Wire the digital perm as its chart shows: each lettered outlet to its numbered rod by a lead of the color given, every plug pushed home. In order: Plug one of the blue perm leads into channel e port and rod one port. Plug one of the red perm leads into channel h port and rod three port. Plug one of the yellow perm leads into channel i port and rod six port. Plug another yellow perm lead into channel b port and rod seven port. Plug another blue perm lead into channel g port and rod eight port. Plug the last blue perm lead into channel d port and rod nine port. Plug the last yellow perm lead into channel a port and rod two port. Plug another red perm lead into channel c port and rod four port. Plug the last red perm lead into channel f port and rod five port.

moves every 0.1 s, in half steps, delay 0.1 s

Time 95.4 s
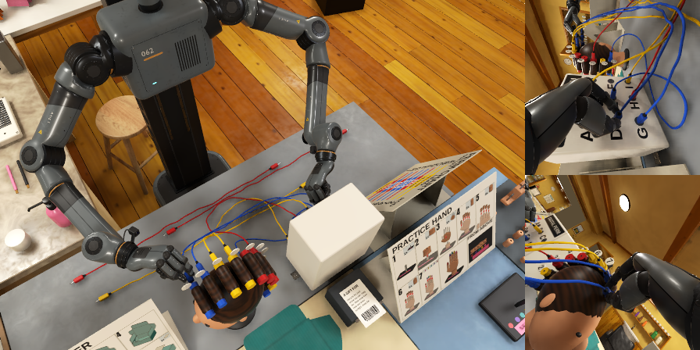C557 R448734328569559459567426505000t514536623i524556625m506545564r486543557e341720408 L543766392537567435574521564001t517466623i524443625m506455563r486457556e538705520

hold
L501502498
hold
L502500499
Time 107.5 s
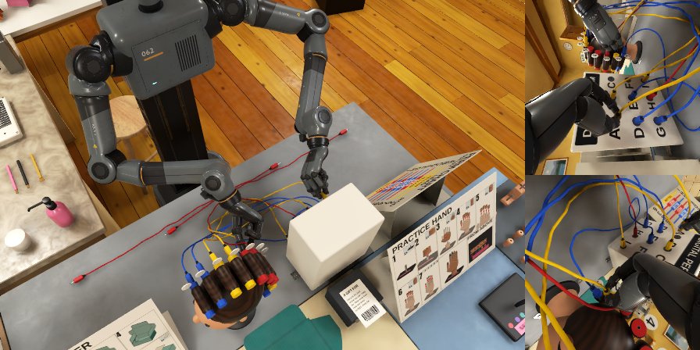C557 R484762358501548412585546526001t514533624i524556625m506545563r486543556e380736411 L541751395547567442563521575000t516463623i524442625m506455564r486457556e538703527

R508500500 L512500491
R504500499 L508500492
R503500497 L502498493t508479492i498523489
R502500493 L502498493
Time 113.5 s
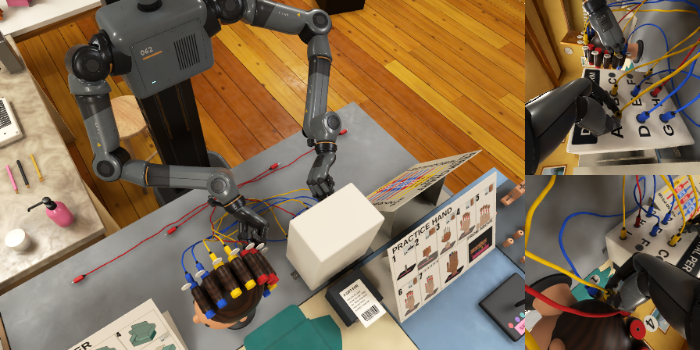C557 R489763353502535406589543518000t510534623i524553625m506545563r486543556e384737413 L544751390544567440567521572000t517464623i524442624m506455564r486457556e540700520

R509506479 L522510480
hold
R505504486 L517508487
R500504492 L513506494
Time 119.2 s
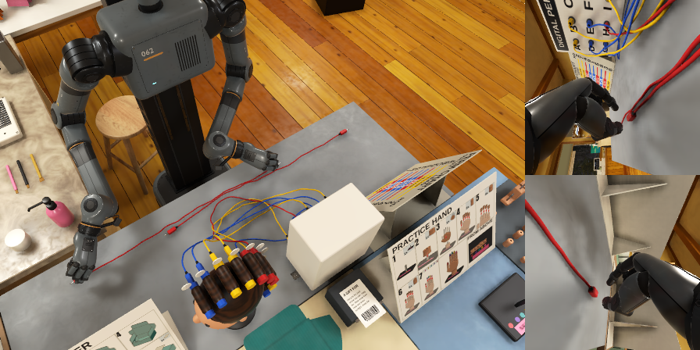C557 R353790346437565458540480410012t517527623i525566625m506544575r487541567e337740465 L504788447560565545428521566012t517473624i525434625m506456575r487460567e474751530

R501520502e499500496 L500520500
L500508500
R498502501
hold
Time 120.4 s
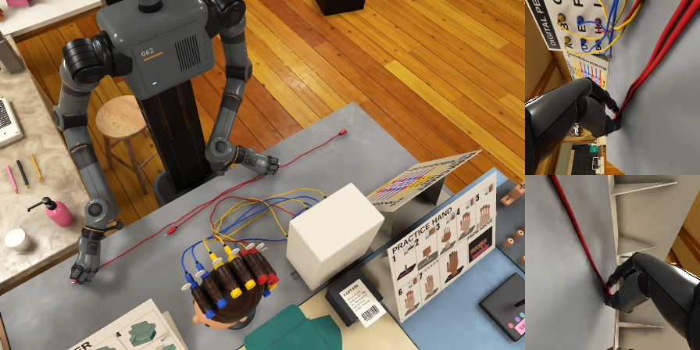C557 R353793346437565458540480410002t517533623i525558625m506544575r487541567e337740464 L505792447560566545427521565002t517468624i525441625m506456575r487460567e473751529

R505470503500496500500t501508498i499491497m500500498r500500499 L500478500500504500500t502482494i499517493m500500497r500500497
R515450509501490502500t502513496i499488495m500500497r500500497 L496468499500508500500t503476491i498522489
R533434514501484504500t501511497i499491497 L491460498500512500500m500500497r500500497
R559424521502478506500t502511497i499490496m500500497r500500497 L484446502500522500500m500500497r500500497e523492531
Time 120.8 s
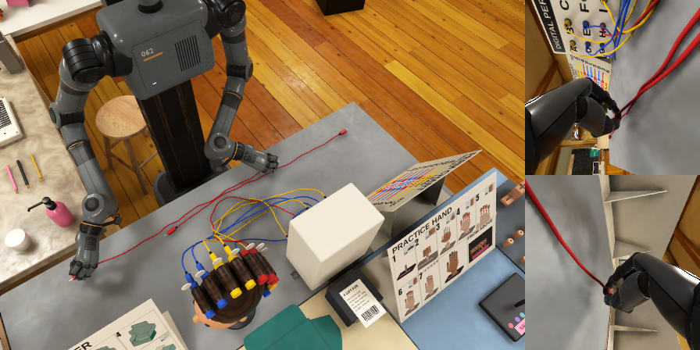C557 R355786347439565455545481413000t516534623i524557625m506544573r487541565e334739466 L504787447562566543430521568000t514464623i524443624m506456572r487460564e474751531

R583422525502474506500m500500497r500500497 L479436506500530500500i498521490m500500497r500500497
R596420526502474506500t503510497m500500497r500500497e479484485 L478434502498536499500m500500497r500500497
R600420527502478508500m500500497r500500497e487492473 L481436493496538499500
R600424525502480508500t504512496i499488495m500500497r500500497e497500466 L490442478495538497500m500500497r500499497
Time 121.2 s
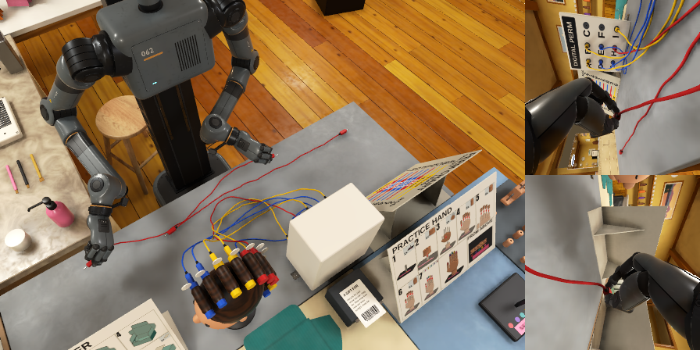C557 R376767353446562444562485423000t515534623i524557625m506544569r487541561e328734464 L500772446571566524451523584000t513464622i524444624m506456568r487460560e482748541

R602426525502480506500t503510497i499490496m500500497e506508459 L498448463495538497500
R602426525502478506500m500500497r500501497 L504454453493540498500m500500497r500499498
R602428527502478506500t503511497i499489496m500500497 L507456448493540498500
R605430528502478506500t504511497m500501498 L510456444493540498500m500499498r500499499
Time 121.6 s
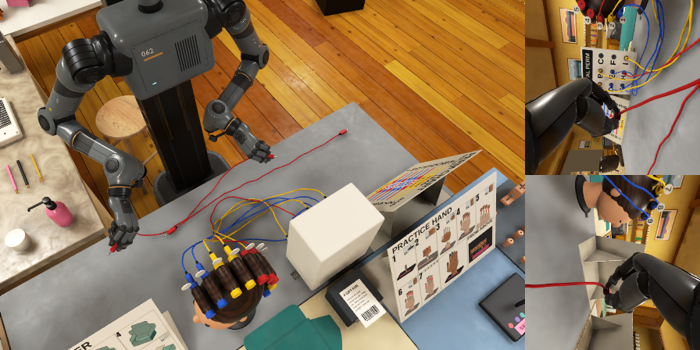C557 R395753358451561437573488432000t515534623i524557625m506544565r487541558e329736457 L500763438576565502474527593000t513464622i524443624m506456565r487458558e489745543

R607434528502476506500t504510497i499490496m500501498r500501499 L511458439493540498500
R607438528503472505500t504512496i499488495 L512458435496538499500
R609440529503470505500t503511497i499489496 L513456430498540499500e561478471
R609442529502466506500t503513496i499487495 L513458424500540500500e564474462
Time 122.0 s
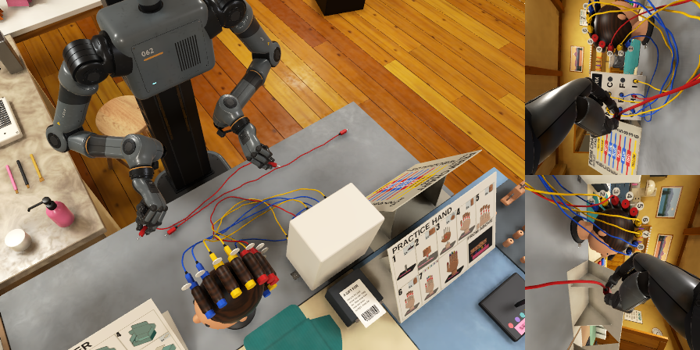C557 R418739364461560430585493447000t516534623i524557625m506545563r486542556e338740444 L502753424574563478502530595000t513464622i524443624m506455564r486458557e500742540

R611446528502464508500t504516495i499484494 L516460419502538499500e561474451
R611450528504462507500t504518494i499482492 L514464413506536500500e556472440
R613454528505458505500t504520493i498480491 L516468411509534502500e556468431
R614462526505456505500t505522491i498478489 L515480409509532502500e553464428
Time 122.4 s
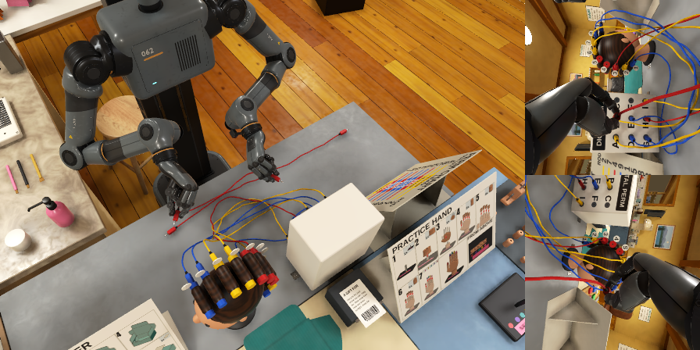C557 R442727370478559422596499472000t515534623i524556625m506545563r486542556e353741428 L504745405566564461529527592000t513464622i524443624m506455564r486458557e513737530

R614476517503454505500 L517496409509532502500
R611508497503454505500 L521514414509532502500t508479492m500500499
R603544475503456505500 L524526427506530500500
R584566457505460505500 L527530445502526501500
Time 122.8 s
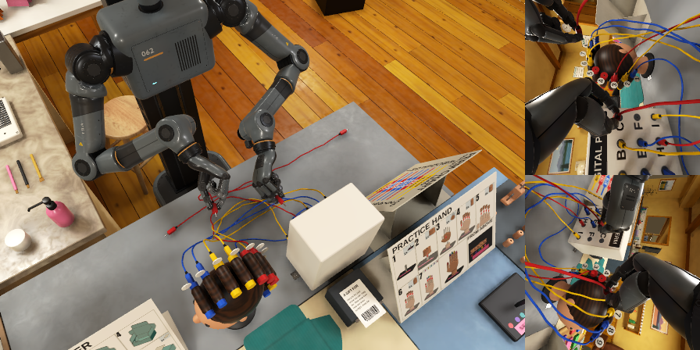C557 R467726372501560420600504504000t514535622i524556625m506545563r486542556e367738415 L507745386556567451549521584000t513464622i524443624m506455564r486458557e523729515

R566570445505464503500 L526526458501522502500
R545556445502472501500 L521520472501518502500
R528542449502480501500t507521492 L516514483501512502500
R514526465502488501500 L510508491500506500500
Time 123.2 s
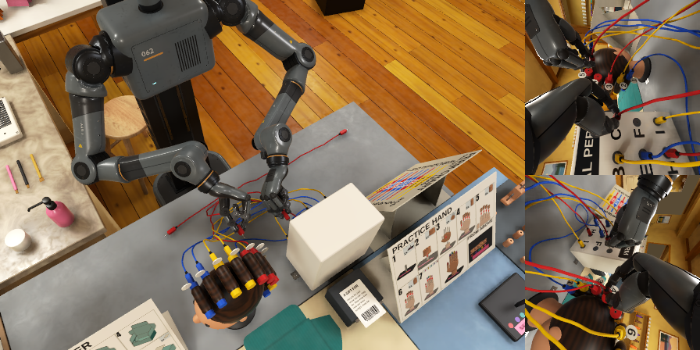C557 R481739361517563424596508528000t514535622i524556625m506545563r486542556e370734409 L511750378548567443562520576000t513464622i524443624m506455563r486458557e527723510

R505514478500492500500 L505504495500504500500
R501506487t507518494i498481491
R500504494t507511497i499487495r500501500 L502502499
R499502498t506509498i499490496
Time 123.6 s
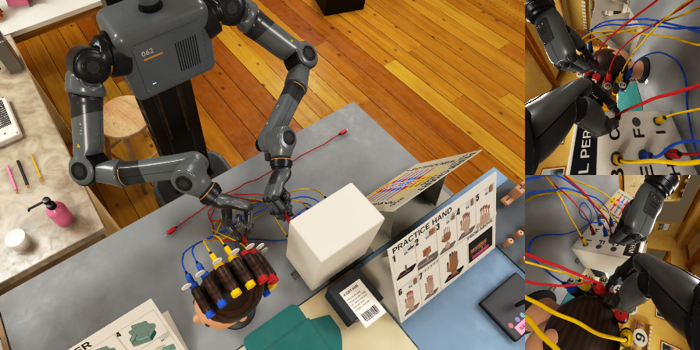C557 R483742357520563425594508533000t516534623i524556625m506545563r486543556e370732407 L512751377546567442564520574000t513464622i524443624m506455563r486458557e528721509

hold
hold
hold
hold
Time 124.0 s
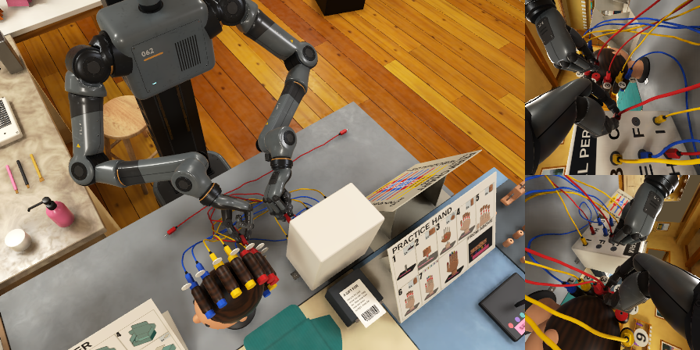C557 R483742357520563425594508533001t518533623i524557625m506545563r486543556e370732407 L512751377546567442563520575000t513464622i524443624m506455563r486458557e528721509

hold
R500500500502498499500
R501496498504484501500 L502500493500494500500
R502494493507472502500 L503500487500488500500
R504496491505480503500t502512496 L503498487499490498500
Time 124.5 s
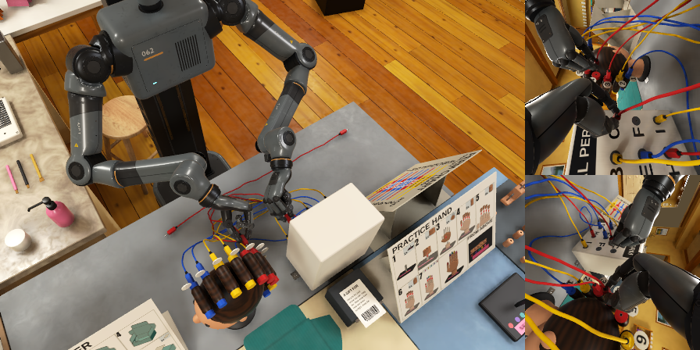C557 R483742357526564428591508540001t518533623i524557625m506545563r486543556e369730405 L513751376548568444561521576000t513464622i524443624m506455563r486458557e528722508

R503498489502492501500t503515495i499487494 L506498490
R506500492t502512496i499488495 L507498494
R507498494t503510497i499490496 L505500497t509479492
R505498495 L505502495
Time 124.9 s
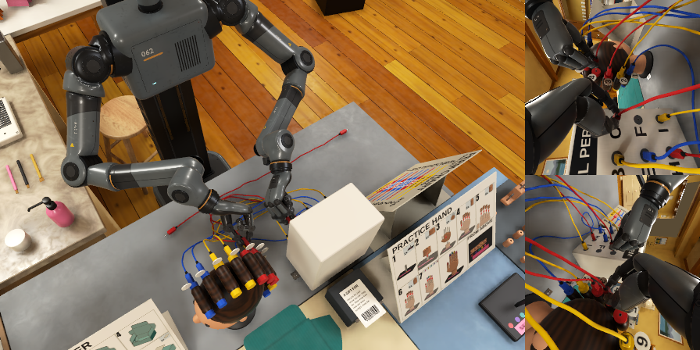C557 R484742355529566431589508546001t517534623i524557625m506545563r486543556e368726402 L514751374550567445559520578000t513464622i524443624m506455563r486458557e526724506

R504500493t503510497 L504502493
R504502491 L504500493
R506502490t502511497i499489496
Rt502514496i499486495
